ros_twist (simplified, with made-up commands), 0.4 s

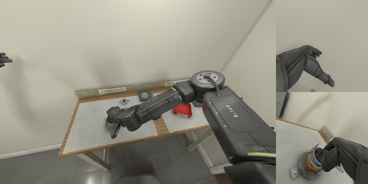R 401 133 60, 14 23 -96, 69 67 26, 0, tips 18 37 67, 14 40 104, 5 37 63, -9 33 56, -19 32 50. L 500 502 366, 79 -58 -22, -58 -81 3, 81, tips 13 10 103, 18 -89 104, 3 -90 105, -11 -90 102, -24 -88 86. Base. Camera 135 0 518, 72 -3 -69, -3 -100 0

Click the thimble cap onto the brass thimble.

right_twist: {linear: {x: 0.005, y: -0.001, z: 0.055}, angular: {x: -0.02, y: 0.01, z: 0.00}}
right_gripper: {position: 0.000}
right_thumb: {thumb_x: 0.000, thumb_y: 0.000, thumb_z: 0.000}
right_index: {index_x: 0.001, index_y: -0.001, index_z: 0.002}
right_middle: {middle_x: 0.000, middle_y: 0.000, middle_z: 0.000}
right_ring: {ring_x: 0.000, ring_y: 0.000, ring_z: 0.000}
right_little: {little_x: 0.000, little_y: 0.000, little_z: 0.000}
left_twist: {linear: {x: 0.000, y: 0.000, z: 0.000}, angular: {x: 0.00, y: 0.00, z: 0.00}}
left_gripper: {position: 0.081}
left_thumb: {thumb_x: 0.000, thumb_y: 0.000, thumb_z: 0.000}
left_index: {index_x: 0.000, index_y: 0.000, index_z: 0.000}
left_middle: {middle_x: 0.000, middle_y: 0.000, middle_z: 0.000}
left_ring: {ring_x: 0.000, ring_y: 0.000, ring_z: 0.000}
left_little: {little_x: 0.000, little_y: 0.000, little_z: 0.000}
cmd_vel: {linear: {x: 0.000, y: 0.000}, angular: {z: 0.000}}
